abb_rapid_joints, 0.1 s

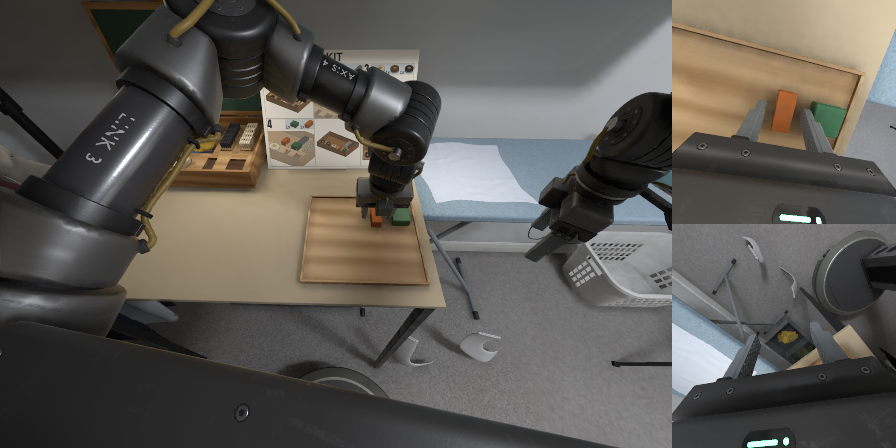R joints 130 43 -120 126 -73 22 103, 430 -300 1021, 0 0 -100, -91 41 0, 70. L joints 112 -7 -115 96 -66 5 20, 520 -17 930, 26 4 -97, 15 -99 0, 49. Torso joints 690. Base. Head 10 52. Camera 124 13 1379, 61 11 -79, 18 -98 0
T_ROB_R: MoveAbsJ [130.3,43.4,-119.9,126.4,-72.7,22.3,102.7], vmax, fine, tool0;
T_ROB_R: g_MoveTo 70.2;
T_ROB_L: MoveAbsJ [111.7,-6.9,-114.6,95.5,-66.1,4.9,20.0], vmax, fine, tool0;
T_ROB_L: g_MoveTo 48.6;
Set_torso [690.2];
Set_base [0.0,0.0,0.0];
Set_head [10.1,52.0];

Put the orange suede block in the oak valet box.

T_ROB_L: MoveAbsJ [111.6,-7.0,-114.6,95.5,-66.1,4.8,20.1], vmax, fine, tool0;
T_ROB_L: g_MoveTo 14.6;
Set_base [0.1,0.0,0.0];
